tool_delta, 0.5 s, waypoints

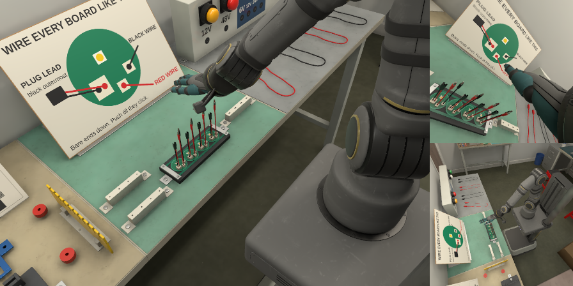R -56 501 575, -6 99 9, -57 -11 81, 25, tips 47 87 62, 23 121 81, 4 129 86. Base. Camera 635, -3 73 68, 100 4 0

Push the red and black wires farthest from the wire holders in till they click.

done
